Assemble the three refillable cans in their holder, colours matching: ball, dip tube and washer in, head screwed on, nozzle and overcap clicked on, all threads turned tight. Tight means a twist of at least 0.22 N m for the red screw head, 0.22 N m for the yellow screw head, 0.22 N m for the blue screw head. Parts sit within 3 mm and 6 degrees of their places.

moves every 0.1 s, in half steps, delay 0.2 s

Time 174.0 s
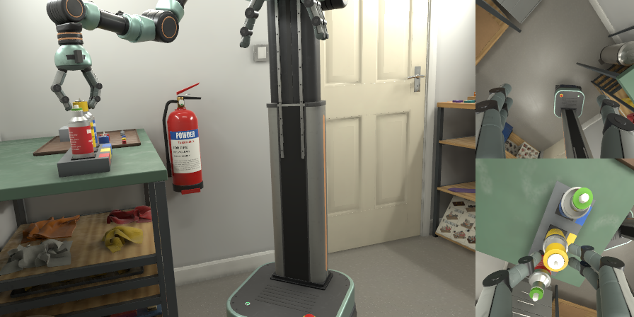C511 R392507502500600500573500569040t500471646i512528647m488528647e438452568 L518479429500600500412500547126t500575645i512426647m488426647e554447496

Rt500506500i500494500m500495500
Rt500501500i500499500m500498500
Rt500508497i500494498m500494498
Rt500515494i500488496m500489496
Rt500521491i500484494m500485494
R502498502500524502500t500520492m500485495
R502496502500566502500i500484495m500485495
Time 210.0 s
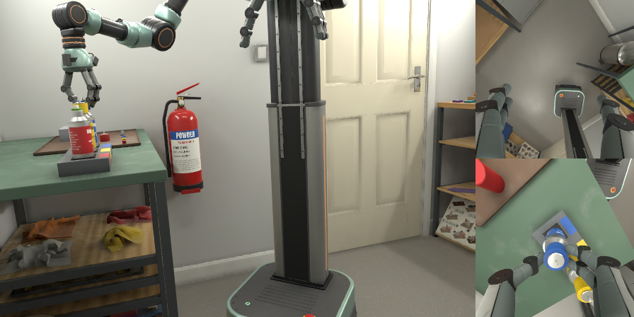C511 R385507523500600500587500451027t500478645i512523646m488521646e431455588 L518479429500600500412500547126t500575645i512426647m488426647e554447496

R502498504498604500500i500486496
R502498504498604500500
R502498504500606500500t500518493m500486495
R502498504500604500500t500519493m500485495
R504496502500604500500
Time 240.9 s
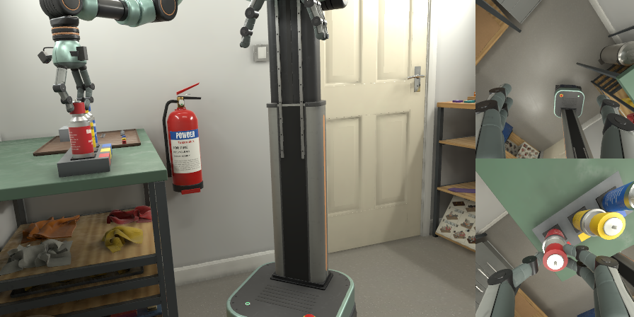C511 R398507481500600500531500595027t500477645i512520646m488522646e441440549 L518479429500600500412500547126t500575645i512426647m488426647e554447496

hold
R502498504500496500500t500510497i500491497m500493498
R502498502500492500500t500504499i500497499m500498499
R502498502500490500500t500499500i500501500m500501500
R502498504500482500500t500498500i500502500m500502500
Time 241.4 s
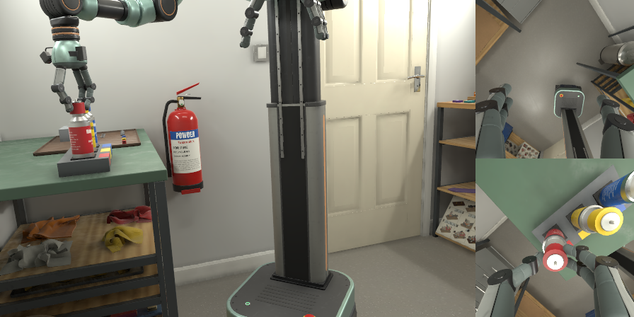C511 R398507481500600500529500596029t500476646i512521646m488523646e441440549 L518479429500600500412500547126t500575645i512426647m488426647e554447496

R502498504500448500500t500497500i500503500m500503500
R502498502500412500500t500496500i500504500m500504500
R502498502500394500500
R502496502500390500500i500503500m500501500
R504496504500390500500i500502500m500501500
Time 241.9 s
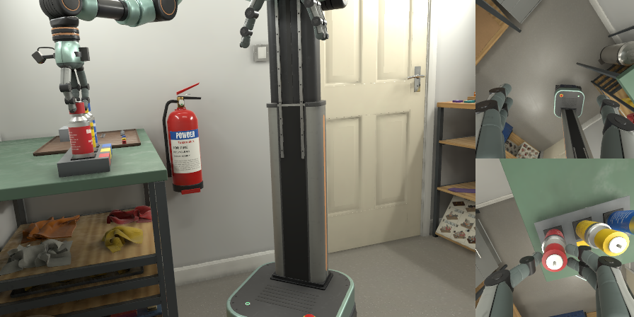C511 R398507481500600500472500596037t500472646i512525647m488527646e441439549 L518480429500600500412500547126t500575645i512426647m488426647e554447496

R504496504498388500500i500502500
R502498504500392500500
R500498504500390500500
R502498502500392500500
R502498504500390500500
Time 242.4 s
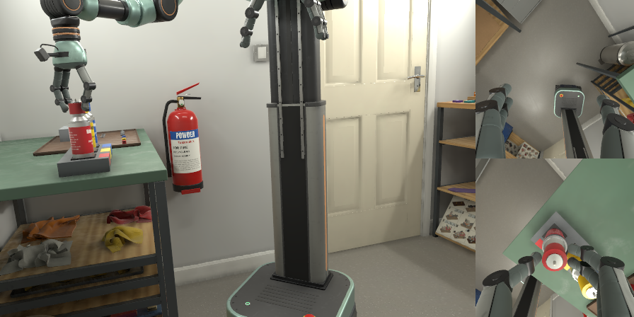C511 R398507481500600500403500526039t500471646i512528647m488527646e441440549 L518479429500600500412500547126t500575645i512426647m488426647e554447496

R502496504500392500500
R502496504500390500500
R502498504500388500500
R502498504500390500500
R502498504500390500500
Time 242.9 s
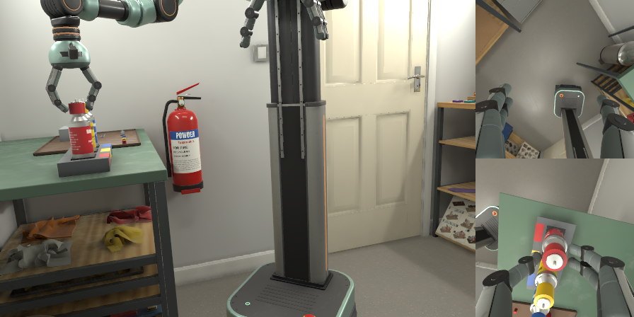C511 R398507481500600500428500430039t500471646i512528647m488527646e441440549 L518479429500600500412500547126t500575645i512426647m488426647e554447496

R500498504500392500500
R500498504500392500500
R502496504500390500500
R502496504502392500500
R502498504502388500500
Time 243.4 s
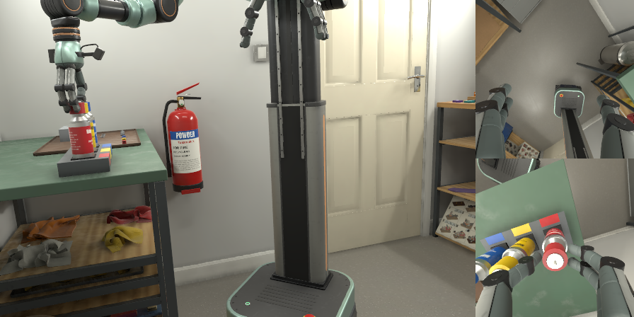C511 R398507482500600500532500405039t500471646i512528647m488527646e441440550 L518479429500600500412500547126t500575645i512426647m488426647e554447496

R502498502500390500500
R502496502500390500500
R502496502500390500500
R502496502500390500500
R502498504500392500500
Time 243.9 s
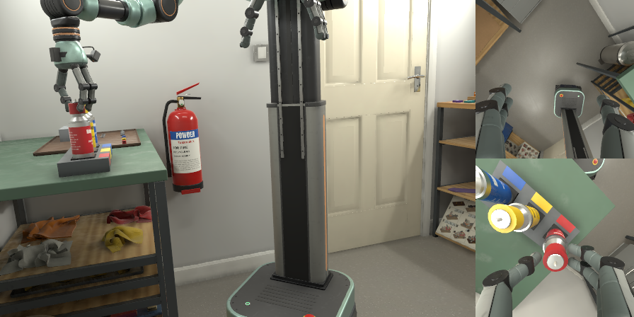C511 R398507482500600500595500470039t500471646i512528647m488527646e441440549 L518479429500600500412500547126t500575645i512426647m488426647e554447496

R500498504500392500500
R500498504500390500500
R502496502500396500500
R502496502500438500500
R502496502500478500500
